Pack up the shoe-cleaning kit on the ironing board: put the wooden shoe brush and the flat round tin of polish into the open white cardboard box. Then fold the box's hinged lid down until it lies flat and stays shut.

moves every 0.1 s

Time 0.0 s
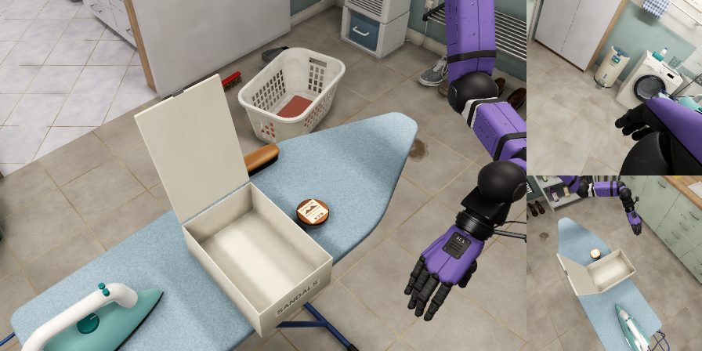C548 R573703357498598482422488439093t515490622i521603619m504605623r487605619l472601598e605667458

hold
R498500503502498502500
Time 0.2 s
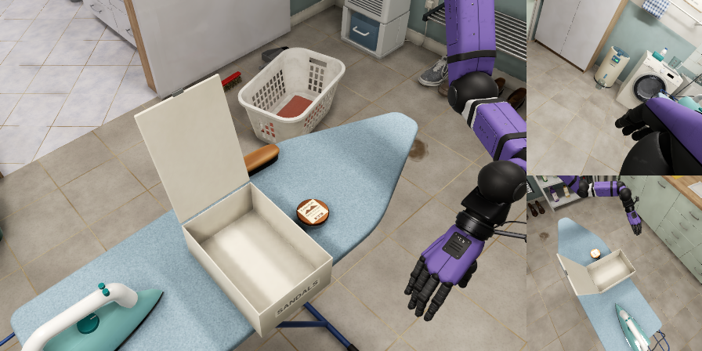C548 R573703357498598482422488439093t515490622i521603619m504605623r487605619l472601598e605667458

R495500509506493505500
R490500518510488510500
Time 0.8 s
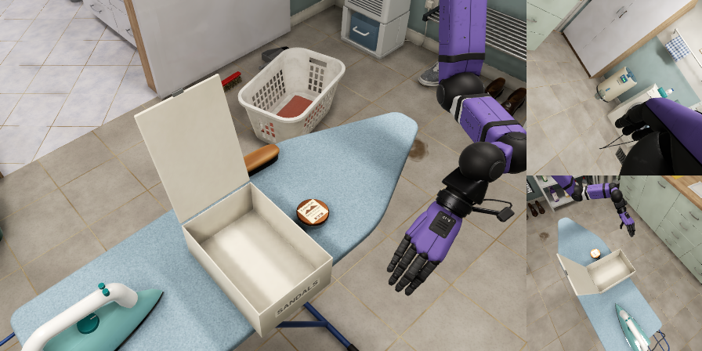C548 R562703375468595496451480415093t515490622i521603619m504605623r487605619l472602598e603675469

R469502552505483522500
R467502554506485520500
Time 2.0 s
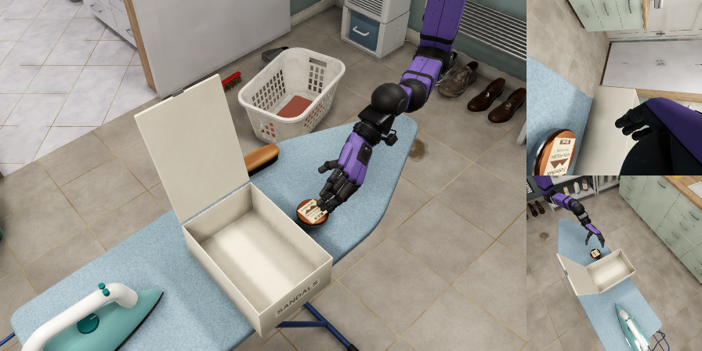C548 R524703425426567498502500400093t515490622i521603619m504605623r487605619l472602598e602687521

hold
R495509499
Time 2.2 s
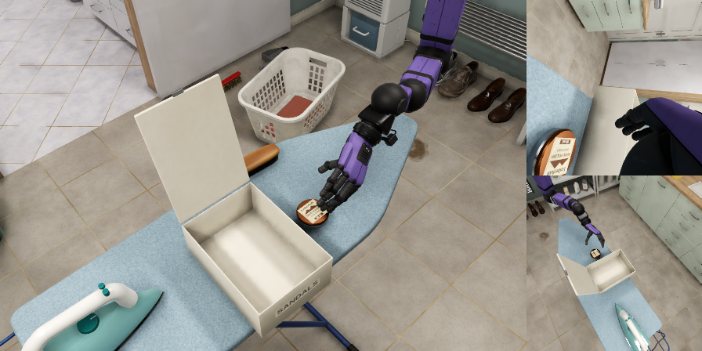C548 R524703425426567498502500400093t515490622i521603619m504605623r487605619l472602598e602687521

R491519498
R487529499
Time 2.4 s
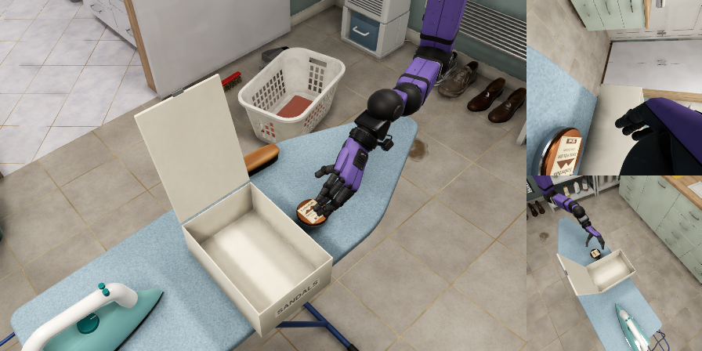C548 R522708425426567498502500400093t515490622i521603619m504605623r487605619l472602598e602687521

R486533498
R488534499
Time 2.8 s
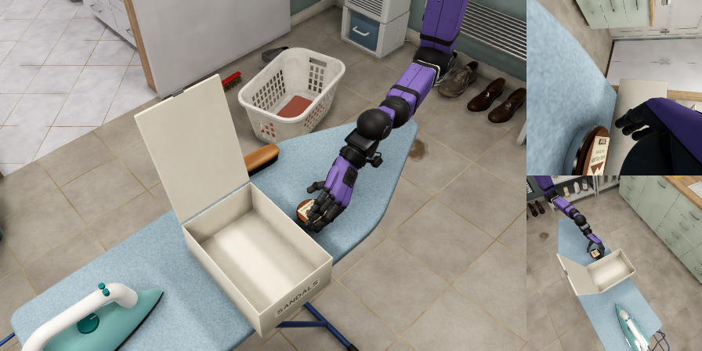C548 R518721424426567499502500400093t515490622i521603619m504605623r487605619l472602598e602687520

R498520500
R499511500
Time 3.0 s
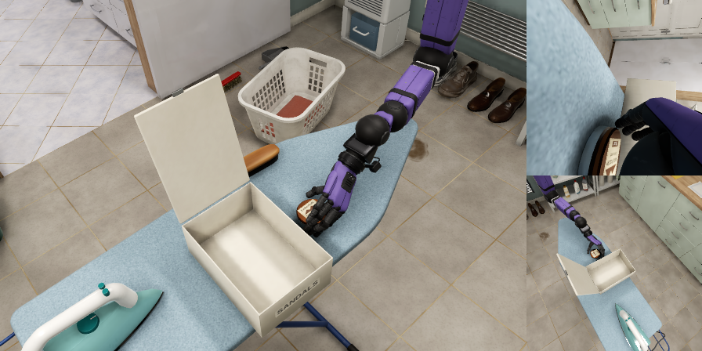C548 R517725424426567499502500400093t515490622i521603619m504605623r487605619l472602598e601687520

R500504501
R500500500
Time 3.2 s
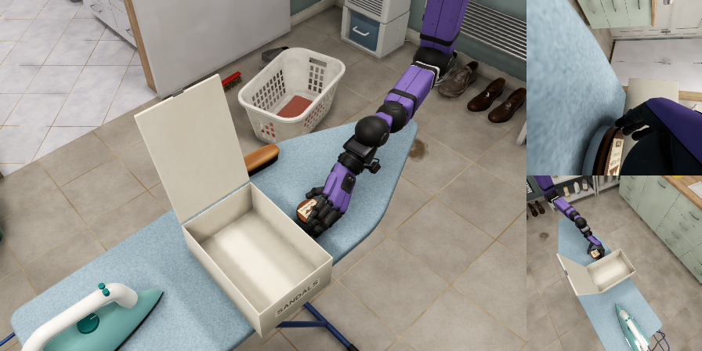C548 R517725424426567498502500400093t515490622i521603619m504605623r487605619l472602598e602687520

hold
Rt500504500i500496501m500496500r500496500l500497502
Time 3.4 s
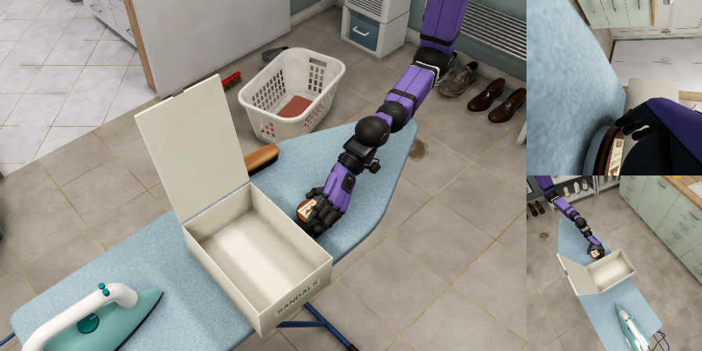C548 R517725424426567498502500400093t515490622i521603619m504605623r487605619l472601598e602687520

Rt500512500i500489503m500488500r500488500l500492504
Rt500512500m500488500r500488500l500491504
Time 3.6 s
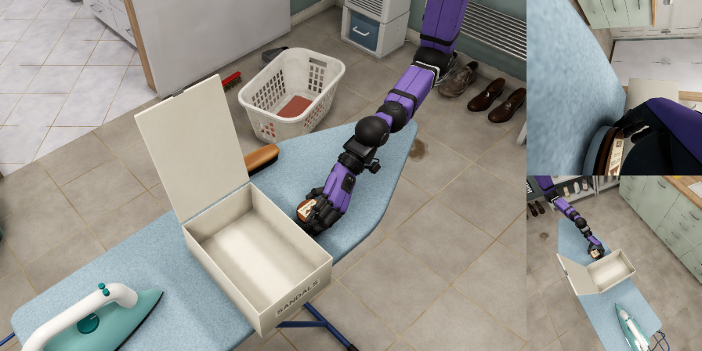C548 R517725424426567498502500400084t515498622i521596621m504597623r488597620l472596601e602687520

Rt500511500m500488500r500490500l501492504
Rt500505500i500491501m500488500r500489500l501494502
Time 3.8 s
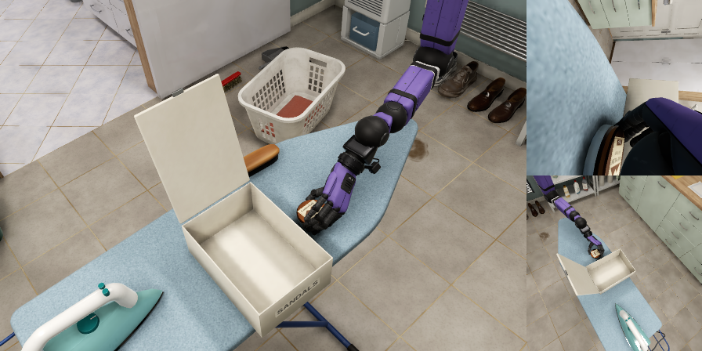C548 R517725424426567498502500400075t515502622i521593622m504590623r488591620l472591603e602687520

Rt500502500m500501500r500492500l500494502
Rt500507500i500491501m500503500
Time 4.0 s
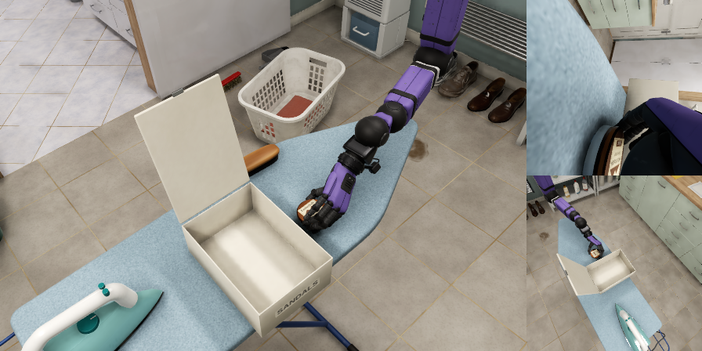C548 R517725424426567498502500400073t515501622i521589622m504588623r488586620l472588604e602687520

Rt500514500i499492501m500502500
R500497500t500514500
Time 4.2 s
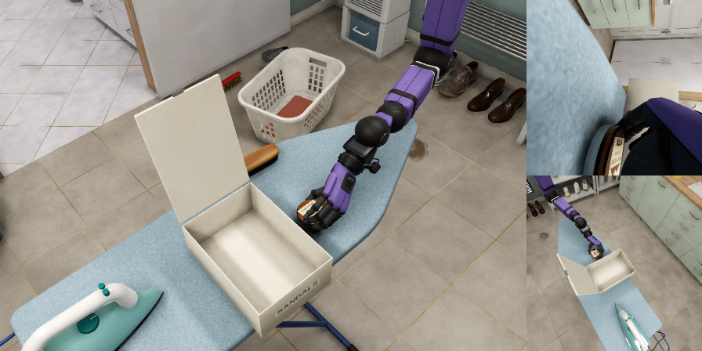C548 R517725424426567498502500400073t515503622i521591622m504591623r488585620l472586605e602687520

R500486500i499490501
R500471500t501511500
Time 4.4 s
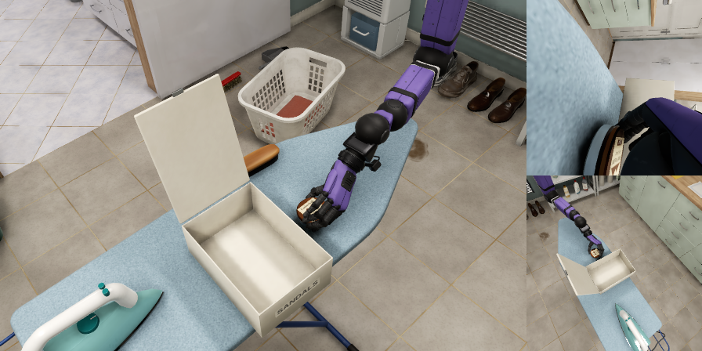C548 R517722424426567498502500400072t515504622i521591622m504591623r488585620l472586605e602687520

R500454499
R498443497
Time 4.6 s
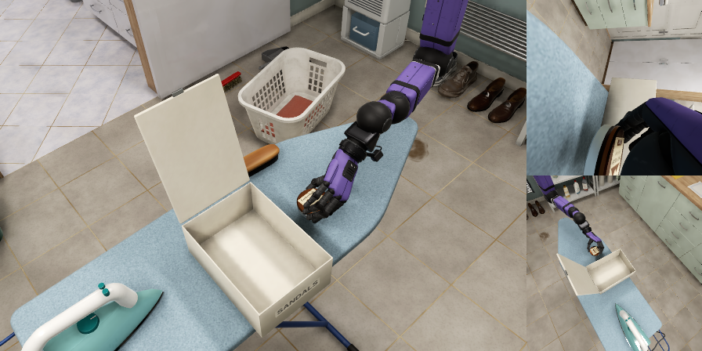C548 R518712424426567498502500400072t515503622i521590622m504591623r488585620l472586605e601687519

R490444486500496500500
R481452474500492500500
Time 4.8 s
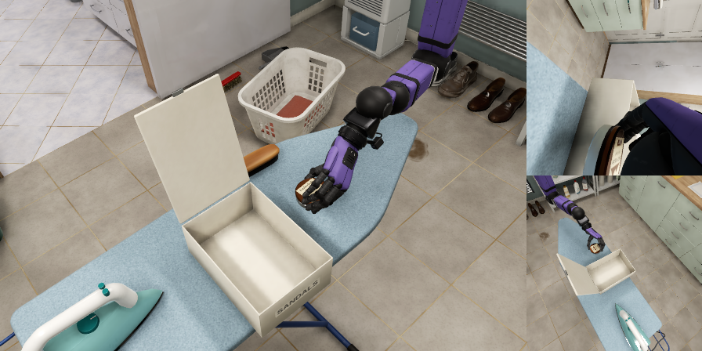C548 R516701421426567495506500400072t515503622i521590622m504591623r488585620l472586605e599687516

R471468463500488500500
R467483456500485500500
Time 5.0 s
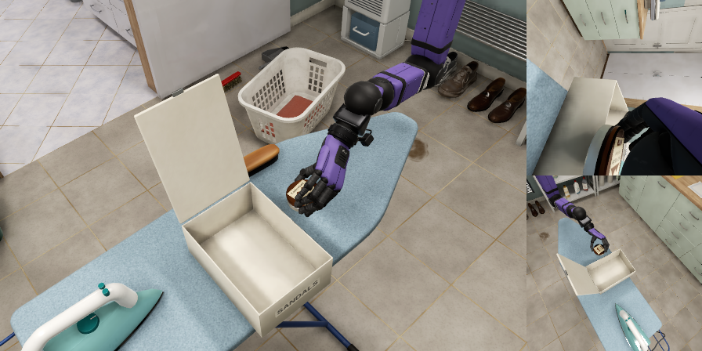C548 R510695412426567489515500401072t515503622i521590622m504591623r488585620l472586605e592686508

R464493453500484500500
R464495450499483500500
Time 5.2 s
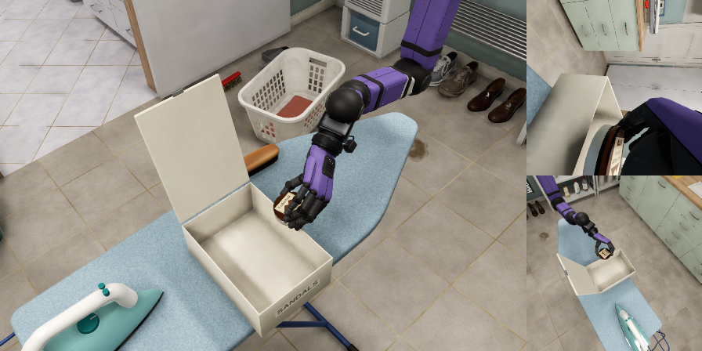C548 R503694402427566481526501403072t515503622i521590622m504591623r488585620l472586605e582684499

R463495449499483499500
R463496450500483499500
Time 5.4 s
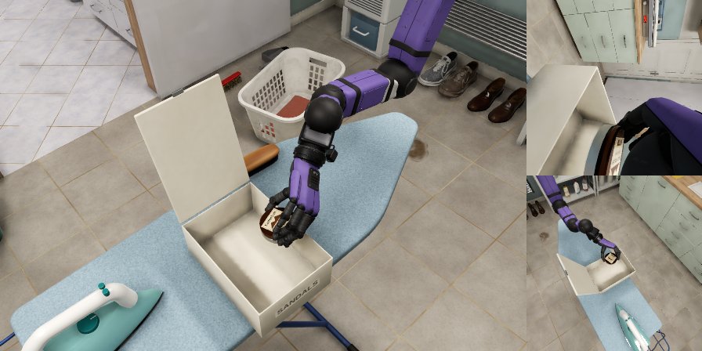C548 R496693391430566473537500407072t515503622i521590622m504591623r488585620l472586605e571679491

R469501459500485499500
R478507469499489499500
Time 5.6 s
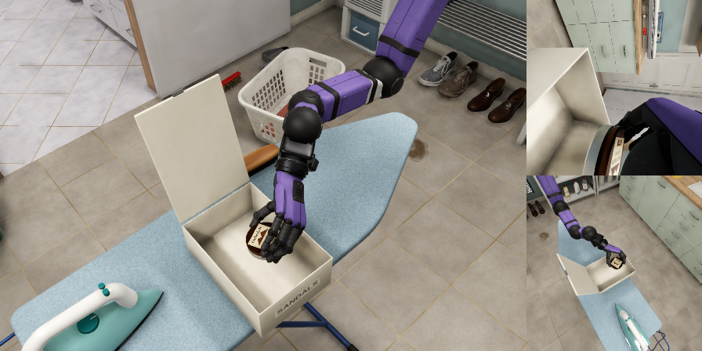C548 R491692384433566468544501410072t515503622i521590622m504591623r488585620l472586605e561673484

R489508483499493499500
R496504493
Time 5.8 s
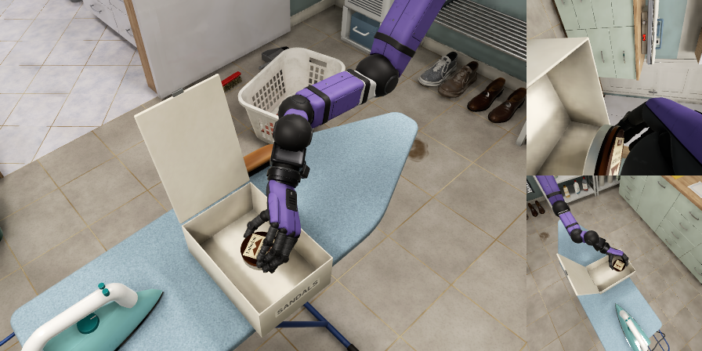C548 R489694379435567463549500413072t515503622i521590622m504591623r488585620l472586605e557669481

hold
hold
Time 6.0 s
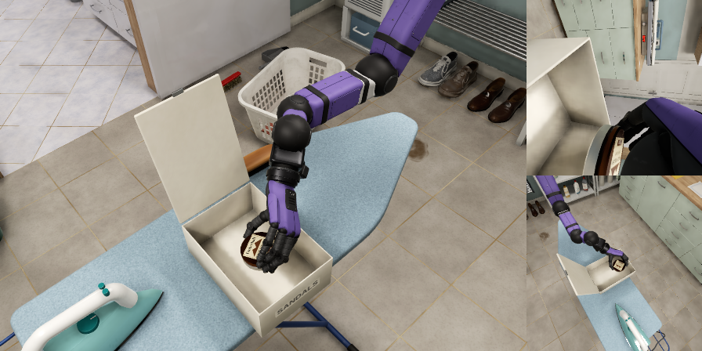C548 R489694380435567463549500413072t515503622i521590622m504591623r488585620l472586605e556669481

hold
hold
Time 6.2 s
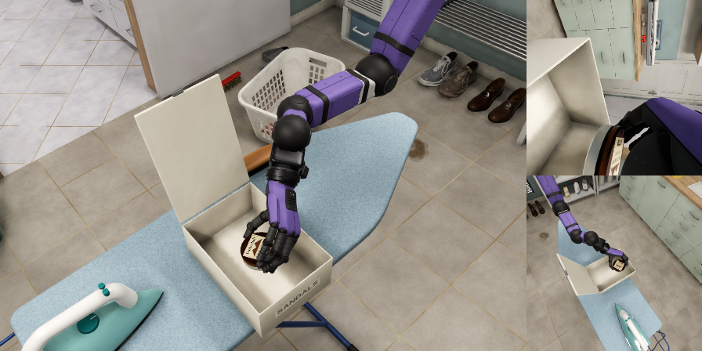C548 R489694380435567463549500413072t515503622i521590622m504591623r488585620l472586605e556669481

hold
R501515499502500497500
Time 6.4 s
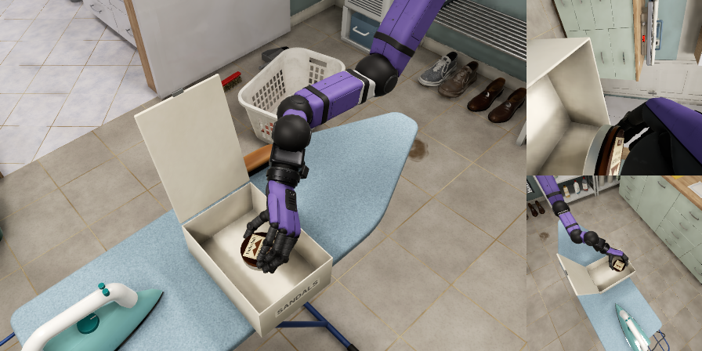C548 R489695380435567463549500413072t515503622i521590622m504591623r488585620l472586605e556669481

R501530499503500494500
R500544499504500492500
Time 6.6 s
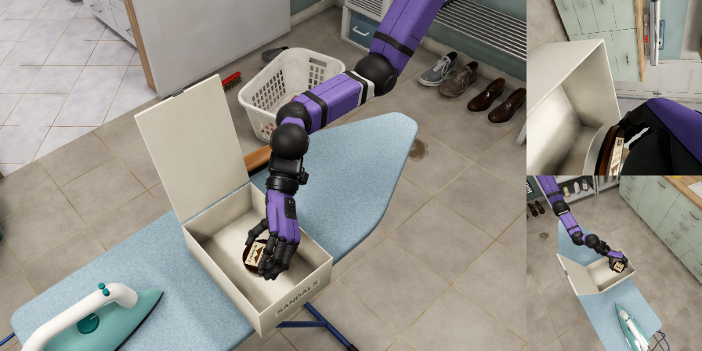C548 R489703379439571465549500413072t515503622i521590622m504591623r488585620l472586605e556668480

R499548500505500491500
R499545499505500491500
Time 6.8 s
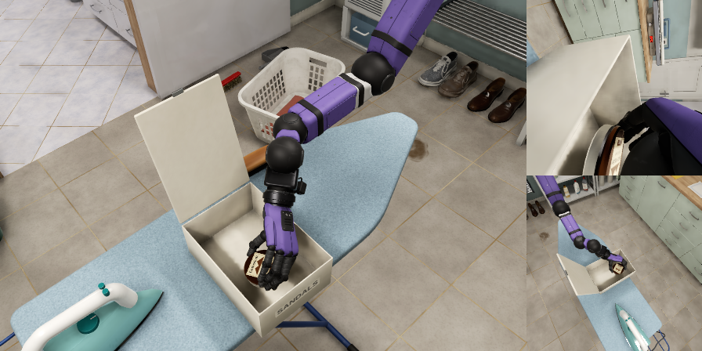C548 R489713379444576468549500413072t515503622i521590622m504591623r488585620l472586605e554667479

R500537500504500492500
R500527500503500494500
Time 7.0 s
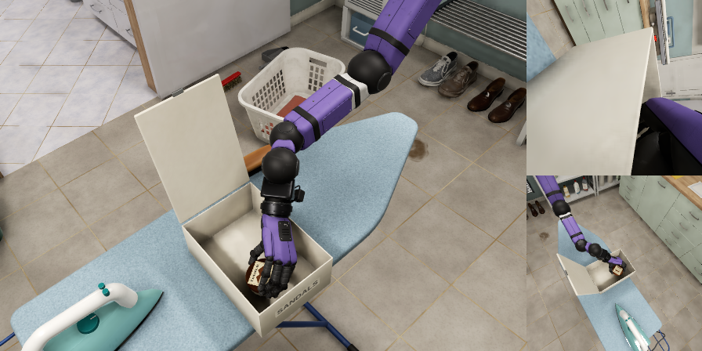C548 R489720379448580470549500413072t515503622i521590622m504591623r488585620l472586605e551664476

R500519500502500495500
R499510500
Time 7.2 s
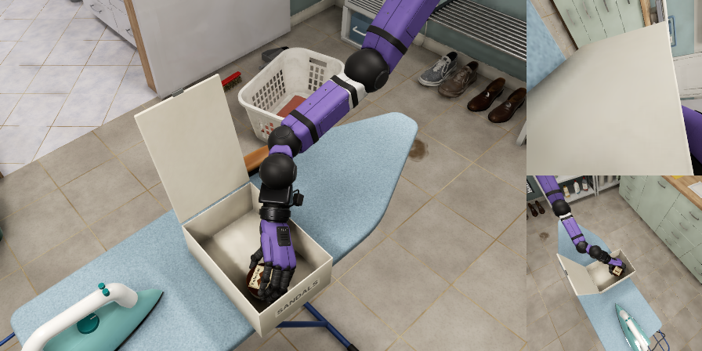C548 R489724379450582471549500413072t515503622i521590622m504591623r488585620l472586605e549661475

hold
hold
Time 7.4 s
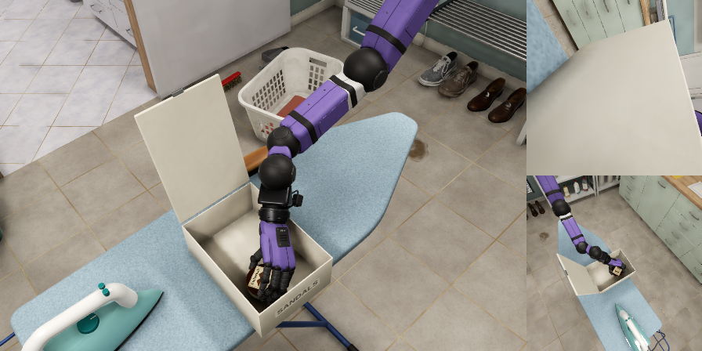C548 R489724379450582471549500413072t514503622i521590622m504591623r488585620l472586605e549661475

hold
R500501500t502508500i500492501l501499501
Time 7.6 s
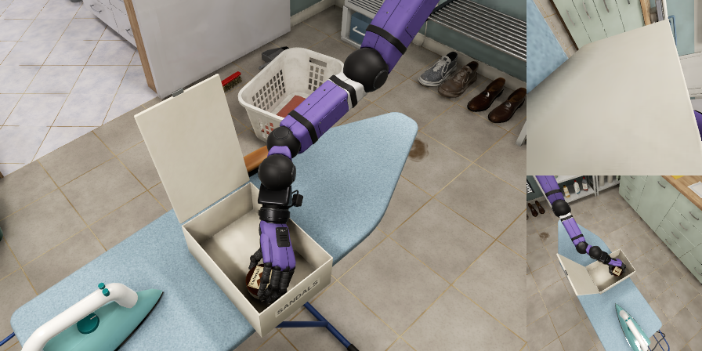C548 R489724379450582471549500413072t514503622i521590622m504591623r488585620l472586605e549661475

Rt501503500i500497500l500500501
Rt500499500i500501500m500501500r500501500l500501500
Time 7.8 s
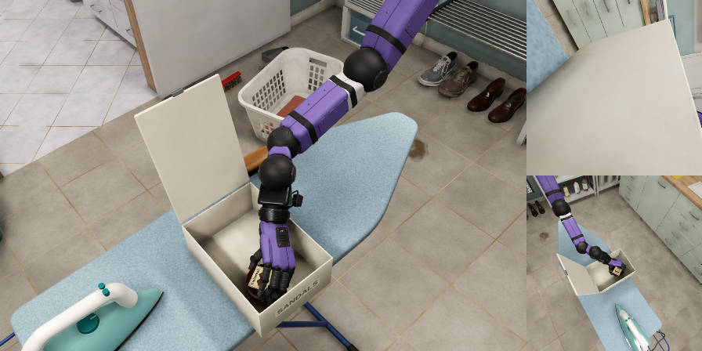C548 R489724379450582472549500413073t514503622i521591622m504591623r488585620l472586605e549661475

Rt500498500i500502500m500503500r500503500l499503499
R500499499t500496500i500502500m500504500r500504500l500502499
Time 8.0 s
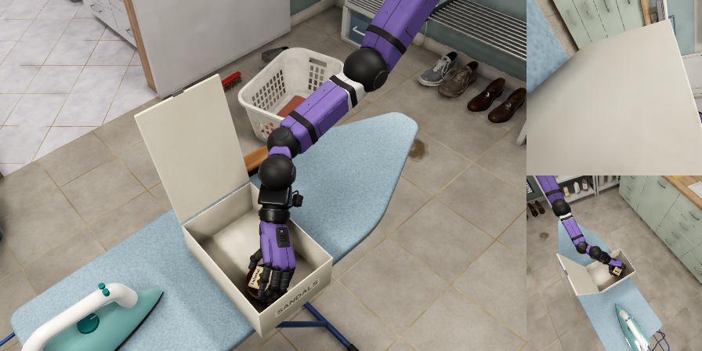C548 R489724379450582472549500413077t514501622i521594622m504592623r488586620l472588605e549661475

R500498499t500496500i500503499m500505500r500505500l500502499
Rt501492500i500508498m500507500r500512500l500506497
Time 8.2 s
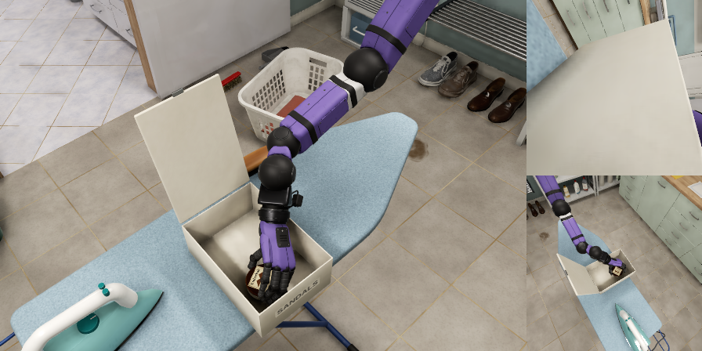C548 R489724379450582471549500413082t514498622i521595621m504595623r488590620l472589604e548661474

R500496500t501495500i500506499m500505500r500511500l500508497
R500486501t501498499i500502499l500507497
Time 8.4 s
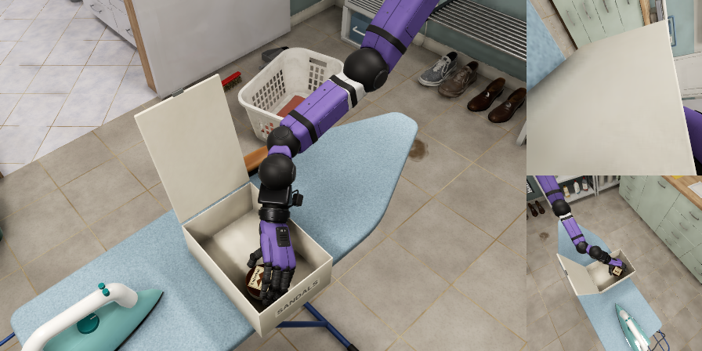C548 R489723379450582471549500413090t515494622i522600620m504599623r487598620l472595602e549661475

R500473501500500501500
R504459503498500505500l500502499
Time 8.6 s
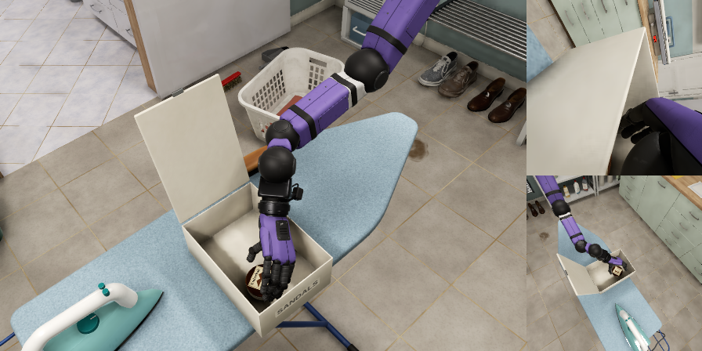C548 R489716379449581471549500413089t515495622i522599620m504599623r487599620l472597601e549662476

R509451507496500508500
R520456516495500511500l501500500
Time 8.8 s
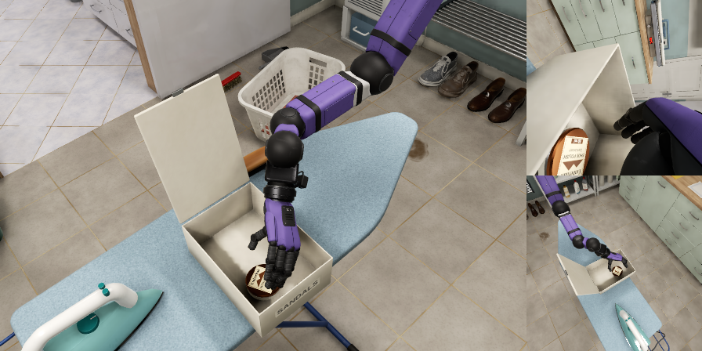C548 R491706381444577468549500413089t515495622i522599620m504599623r487599620l471598600e553666479

R528465523494501513500l501500500
R538476531494500511500
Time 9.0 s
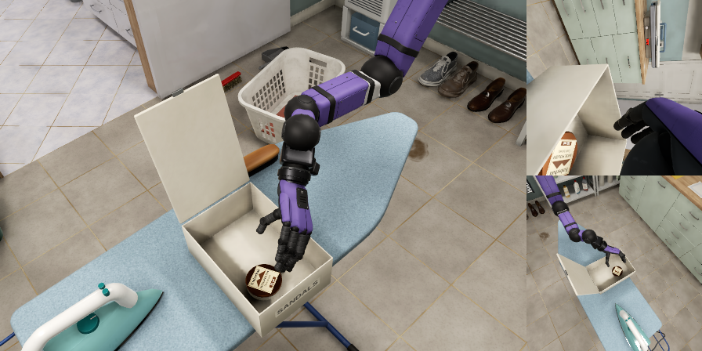C548 R497699387437570465549500413089t515495622i522599620m504599623r487599620l472597601e560673485

R542481536495500509500
R545488539
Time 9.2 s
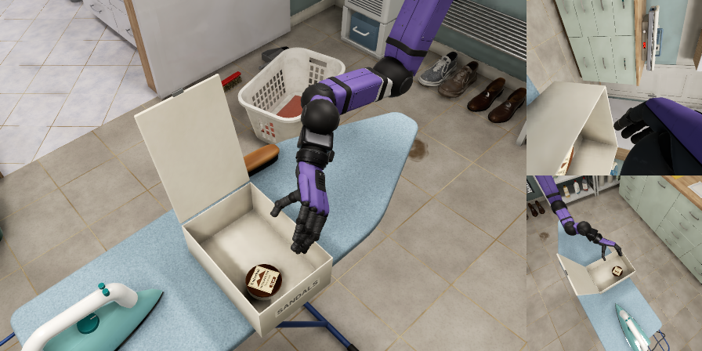C548 R505695395434565463549500413089t515495622i522599620m504599623r487599620l472598600e569679492

R548496540500500500500
R546502540501500498500
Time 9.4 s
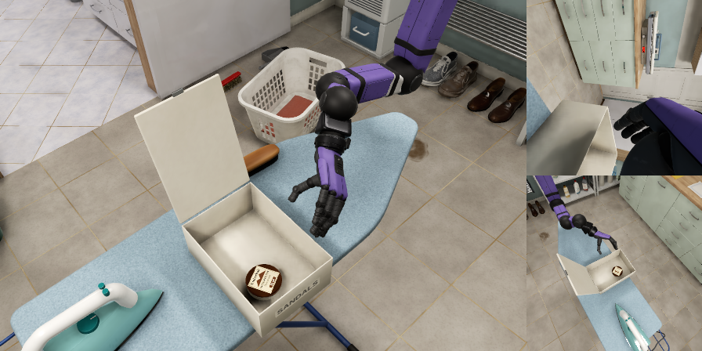C548 R515694403434566463549500413089t515495622i522599620m504599623r487599620l472598600e577683499

R547508540502500497500
R543512536
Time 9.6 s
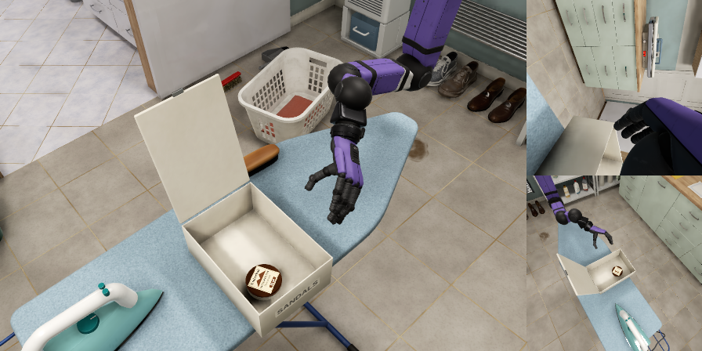C548 R524696412435567464549500413089t515495622i522599620m504599623r487599620l472598600e585685505

R534512530500501499500
R522509519
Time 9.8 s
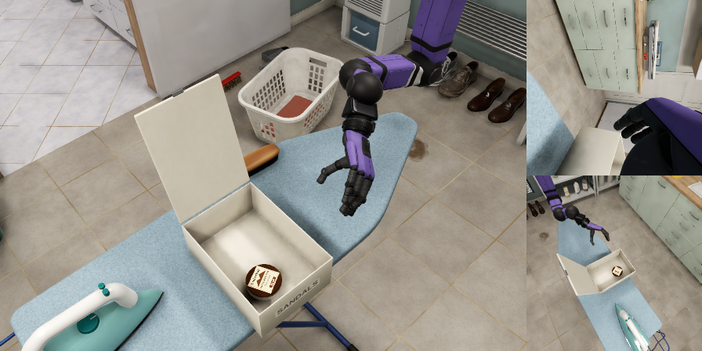C548 R530699418435567464548500413089t515495622i522599620m504599623r487599620l472598600e592687511

R511505509500500500500
hold
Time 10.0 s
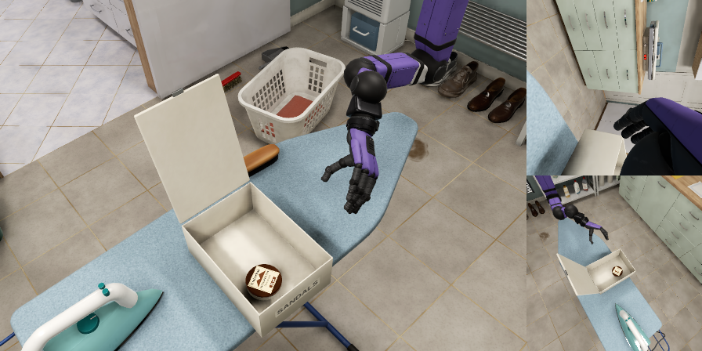C548 R531699419435567464548500413089t515495622i522599620m504599623r487599620l472598600e596687514

hold
hold
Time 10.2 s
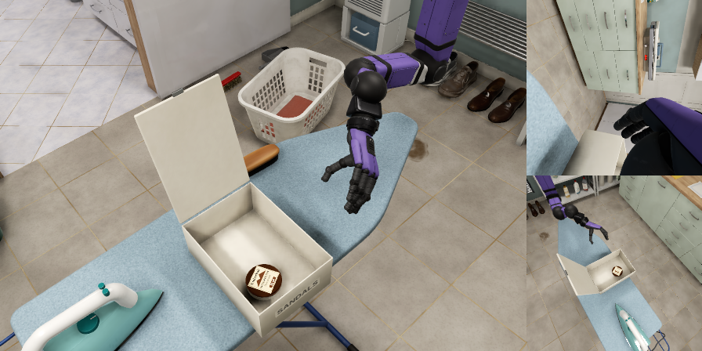C548 R531699419435567464549500413089t515495622i522599620m504599623r487599620l472598600e596687514

hold
B500499500
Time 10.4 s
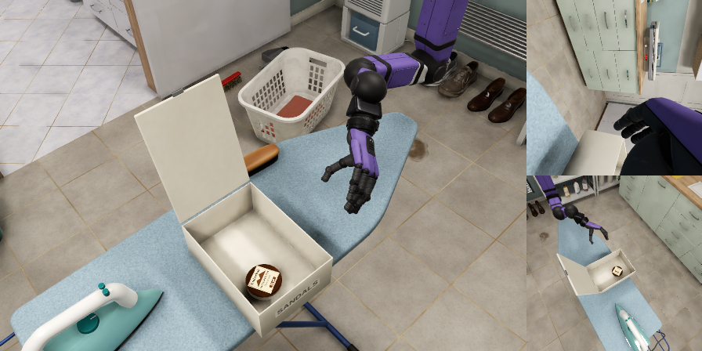C548 R531699419435567464549500413089t515495622i522599620m504599623r487599620l472598600e596687514

B500492500
B500479500
